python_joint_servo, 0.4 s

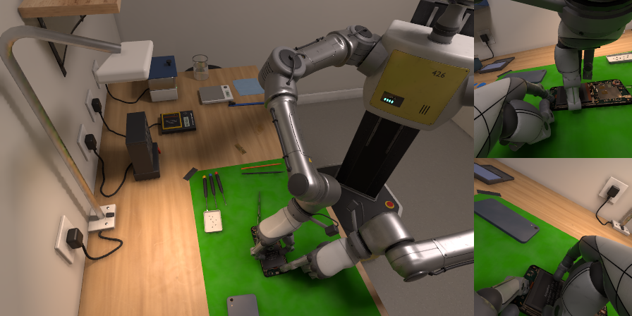R joints 92 39 -97 68 -115 68 -73, 784 -155 11, 13 11 -98, 71 -71 1, 25, tips 15 21 122, 17 78 123, 7 47 80, -11 43 71. L joints 71 29 -67 63 -102 36 -151, 746 -78 -1, -4 -40 -92, -91 39 -13, 0, tips 27 -86 102, 31 -119 131, 6 -43 71, -11 -41 63. Torso joints 593. Camera 1126 -78 746, -59 -34 -73, -53 85 3
right.servo_j([1.608, 0.675, -1.701, 1.190, -2.003, 1.182, -1.273])
right.gripper.move(0.025)
right.move_thumb(0.015, 0.021, 0.122)
right.move_index(0.017, 0.078, 0.123)
right.move_middle(0.007, 0.047, 0.080)
right.move_ring(-0.011, 0.043, 0.071)
left.servo_j([1.241, 0.513, -1.169, 1.105, -1.784, 0.630, -2.643])
left.gripper.move(0.000)
left.move_thumb(0.027, -0.086, 0.102)
left.move_index(0.031, -0.119, 0.131)
left.move_middle(0.006, -0.043, 0.071)
left.move_ring(-0.011, -0.041, 0.063)
torso.move(0.593)

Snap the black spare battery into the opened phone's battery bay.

right.servo_j([1.589, 0.661, -1.705, 1.168, -2.012, 1.167, -1.273])
right.gripper.move(0.017)
right.move_thumb(0.015, 0.028, 0.121)
right.move_index(0.018, 0.072, 0.122)
right.move_middle(0.007, 0.047, 0.077)
right.move_ring(-0.011, 0.044, 0.068)
left.servo_j([1.242, 0.498, -1.173, 1.074, -1.764, 0.654, -2.662])
left.move_thumb(0.027, -0.085, 0.102)
left.move_index(0.026, -0.109, 0.134)
left.move_middle(0.005, -0.043, 0.070)
